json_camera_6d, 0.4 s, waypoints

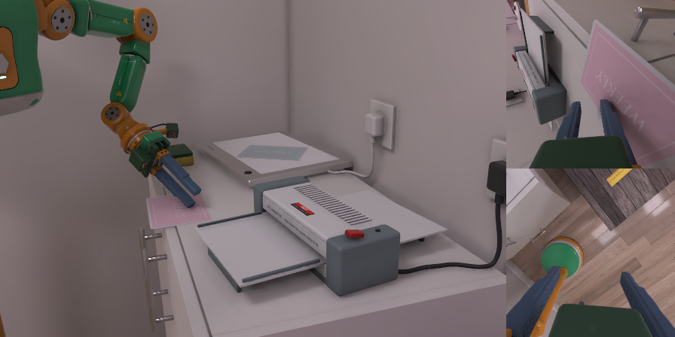R -325 -85 355, 4 95 31, -49 29 -82, 80. L -116 49 911, 69 66 -32, -38 69 62, 25. Camera 354, -4 -95 -31
{"right": {"position": [-0.325, -0.085, 0.355], "rotation": [0.872, 0.120, -0.474, -0.487, 0.291, -0.823], "gripper": 0.080}, "left": {"position": [-0.116, 0.049, 0.911], "rotation": [-0.622, 0.304, -0.722, -0.378, 0.691, 0.616], "gripper": 0.025}}

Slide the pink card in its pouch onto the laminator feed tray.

{"right": {"position": [-0.324, -0.084, 0.354], "rotation": [0.872, 0.120, -0.474, -0.487, 0.291, -0.823], "gripper": 0.080}, "left": {"position": [-0.138, 0.044, 0.904], "rotation": [-0.631, 0.295, -0.718, -0.369, 0.700, 0.612], "gripper": 0.026}}
